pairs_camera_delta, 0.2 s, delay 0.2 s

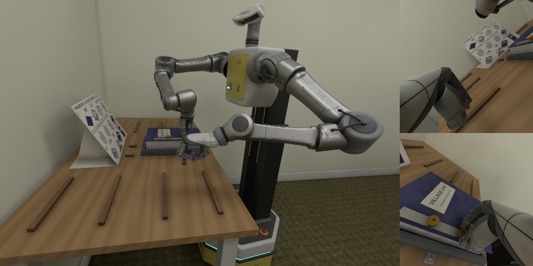R -82 12 1025, -5 95 31, 2 -31 95, 14, tips 16 35 134, 27 67 135, 6 64 134, -11 46 60. L -52 103 695, -43 85 30, 90 42 8, 0, tips 22 -47 87, 19 -52 134, 6 -47 80, -11 -43 72. Base. Camera 1180, 6 -95 -31

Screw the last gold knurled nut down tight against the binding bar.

R: position x=-1 y=+0 z=+1 rotation rx=+0.1 ry=+0.2 rz=+0.2 grip=+4 thumb thumb_x=+0 thumb_y=-2 thumb_z=-1 index index_x=+1 index_y=+2 index_z=+0 middle middle_x=+0 middle_y=+3 middle_z=+0 ring ring_x=+0 ring_y=+0 ring_z=+0 | L: position x=+0 y=+0 z=+0 rotation rx=-0.1 ry=+0.0 rz=+0.0 thumb thumb_x=+0 thumb_y=+0 thumb_z=+0 index index_x=+0 index_y=+0 index_z=+0 middle middle_x=+0 middle_y=+1 middle_z=+1 ring ring_x=+0 ring_y=+0 ring_z=+0 | base forward=+0 left=+0 turn_left=+0.0
